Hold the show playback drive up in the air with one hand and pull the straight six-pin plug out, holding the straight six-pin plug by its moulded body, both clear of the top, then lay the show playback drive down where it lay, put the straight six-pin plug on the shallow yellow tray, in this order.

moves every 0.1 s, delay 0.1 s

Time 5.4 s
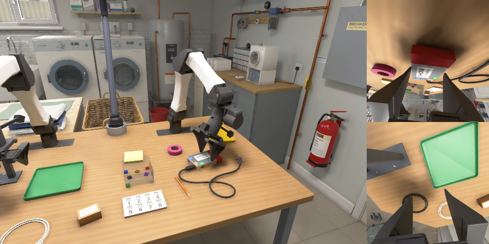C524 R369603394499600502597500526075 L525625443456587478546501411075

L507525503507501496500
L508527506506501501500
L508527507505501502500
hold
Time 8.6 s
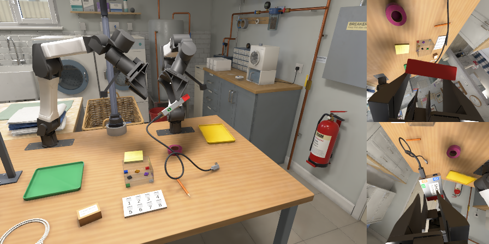C524 R468560446578561488473550582039 L494570453463574444528451417075

hold
hold
hold
R503501497501495495500
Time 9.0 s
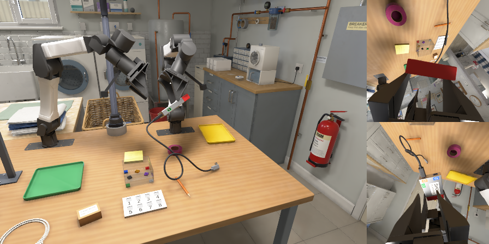C524 R468560446578561488473550582039 L494570453463574444528451417075

R502502492503492490500
R500507489505489485500
R501508486506487481500
R506513485506487480500
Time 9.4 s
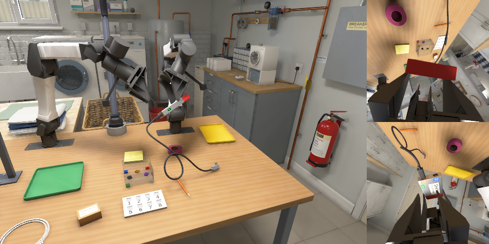C524 R470565442587548503471548583039 L493570453463574444528451417075

R511518487506487482500
R511518490504490487500
R509513492503493492500
R506511494
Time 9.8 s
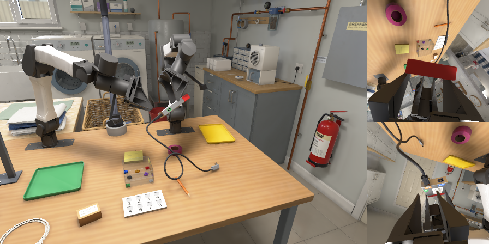C524 R474568438594530517470550581039 L494570453463574444528451417075

hold
hold
hold
R506519503502498500500
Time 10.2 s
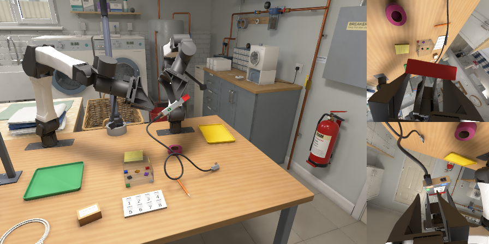C524 R475568438594529518469550581039 L494570453463574444528451417075

R511524507502497499500
R514527505503498499500
R516523503502498498500
R515516502
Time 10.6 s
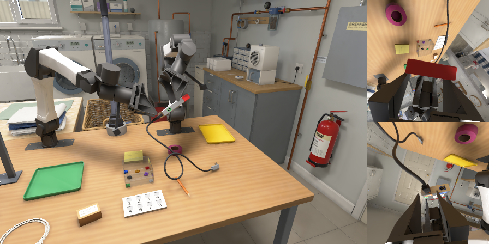C524 R479575438595526520469550581039 L494570453463574444528451417075

R513510501501499499500
R509507502501499499500
hold
hold
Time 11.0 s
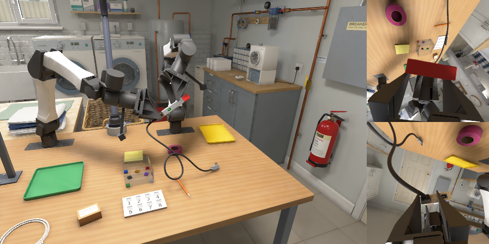C524 R482578438595525520470550581039 L494570453463574444528451417075

hold
R502497502499499502495
R501494502498499503483
R501494502
hold
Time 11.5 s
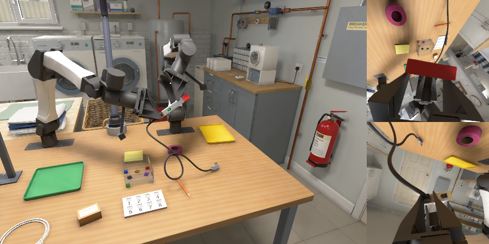C524 R482577438594527521468550580022 L494570453463574444528451417075

R502497501499500500500
hold
R502497501499500500478
hold
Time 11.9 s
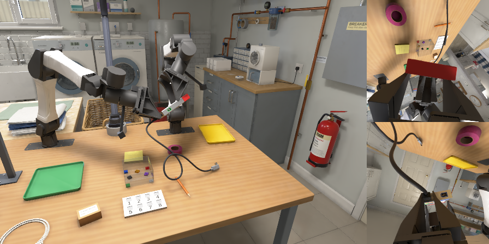C524 R482577438594527520468550580016 L493571454463575444528452417075

hold
hold
hold
hold
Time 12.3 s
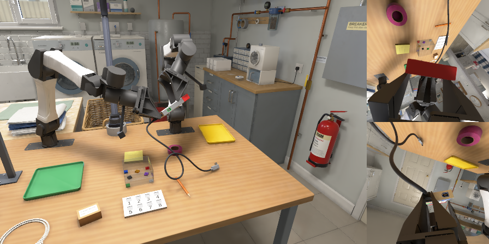C524 R482576438594527520468550580015 L493571454463575444528452417075

hold
R500485505497500500500
R498473508495501501500
R496466510493504504500
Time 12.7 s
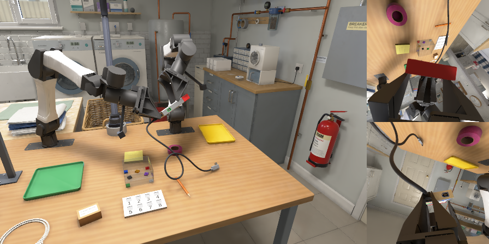C524 R482576438594530519468551580015 L493571454463575444528452417075

R495462513492505506500
R496461514492506507500
R497463516492506509500
R500465517493506508500
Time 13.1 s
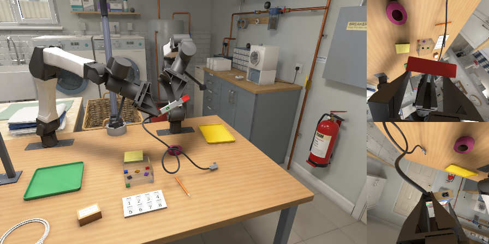C524 R478573439588547505468551580015 L493570454462574444528452417075

R504467518495506507500 L503490490493500497500
R506471517496505506500
R507475516497503504500
R509479515498500500500
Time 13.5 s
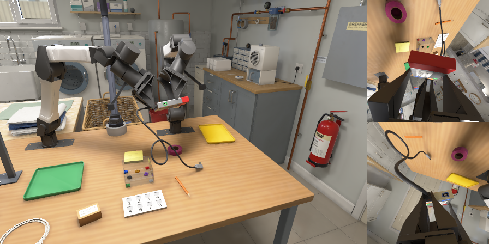C524 R475568441577563491468551580015 L492570454462573444528451417075

R510482514500498496500
R511484513
hold
hold
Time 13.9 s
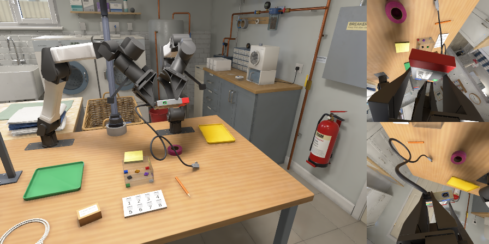C524 R475567441575565488468551580015 L492570454462573444528451417075

hold
R493497498499502501500 L512492492495496495500
R476508485497507508500 L520493495496492492500
R463511477496511514500 L530494498497488488500
R451513473495514518500 L540495500498484484500
R441514468494516521500 L548496502500481481500
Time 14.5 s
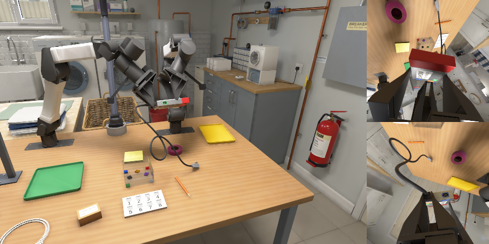C524 R474567440574566486468552579015 L493570454463574443528451418074

R433515464493519524500 L555497504501478478500
R426515461492520526500 L560497507502476476500
R419515458491522528500 L565497509503474474500
R411515454491524531500 L571497511504471471500
R405515452490525533500 L575497513504470469500
R404514451 L576496513504469469500
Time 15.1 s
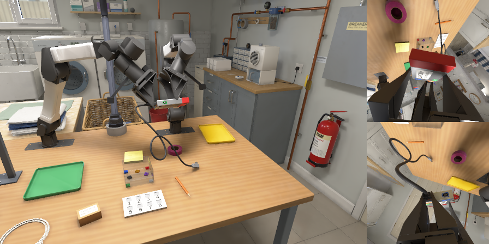C524 R473567439573567485468552579015 L494570454464574443529451418075

hold
hold
R402514450489526533500 L577495515504469469500
R430499467491517521500 L549491512502480479500
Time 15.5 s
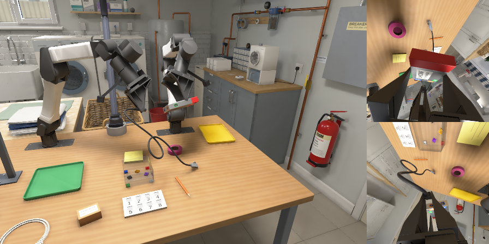C524 R457572428554579470471550581015 L508571458492582444536450421075

R456493488494508513500 L528489508500488486500
R470494495496505509500 L522488506498490489500
R476495494496505507500 L519487505497492491500
R479494494496504505500 L516487504497493493500
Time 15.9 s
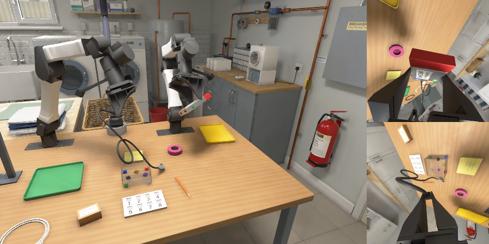C524 R445572424539584462471550581015 L516571462509585448539449423074

R484493495497503503500
L507488498
L505488496495499497500
hold
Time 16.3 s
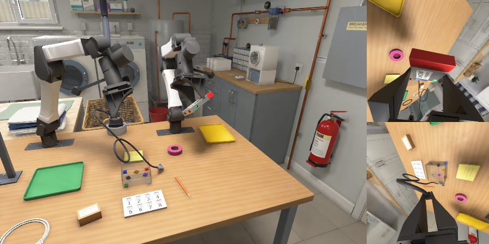C524 R442572423536585461470550581015 L518571463512586450541450424074

hold
hold
hold
L504488496
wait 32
R503490504499500495500 L507498490496501501500
R512488510500499491500 L509509483498502506500
R521482512501500486500 L511525476502503513500
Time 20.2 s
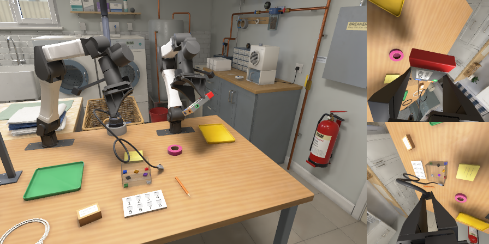C524 R443571424538584461471551581015 L519572463510586450541451424074

R526478515501500484500 L510537472505504519500
R530473517501499481500 L511542469507504522500
R531472517500499480500 L511542469506504522500
R530473516501499480500 L512545468505504522500
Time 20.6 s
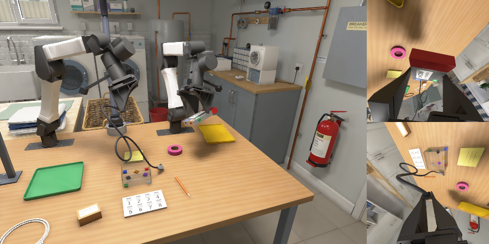C524 R451567429550578463478553582015 L521585456488590459549469418074

R528473517501498480500 L512547469504504521500
R527472518500497480500 L510550474503503518500
R527471519500497480500 L507552481503502516500
R527473520500496480500 L504544487501501510500
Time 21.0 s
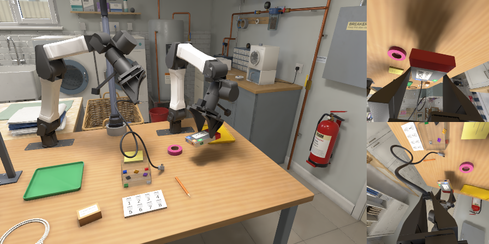C524 R463560436568565466489555583015 L525608447458586471550495414074

R526475521500496481500 L499535493500501506500
R525476522500495481500 L497527496
R525475522499494481500 L497522497
R521475520499494483500 L497518497
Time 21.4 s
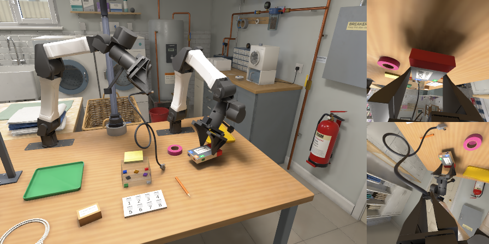C524 R472554442581550469497556583015 L526620445454584473550500413074

R519476519498494485500 L497514498
R515478516498495487500 L497510498
R512481513498495489500 L497509498
R508483510498496491500 L498508499499500502500
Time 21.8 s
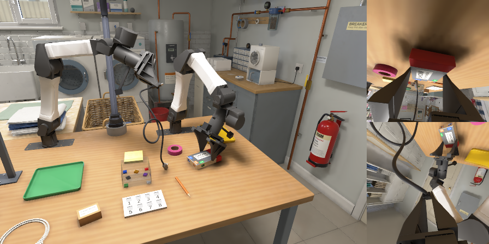C524 R480549449590535475501557582015 L526626445453584473550500413075

R504485507498497493500 L499510501500500501500
R502487505
L499510501
R499488503
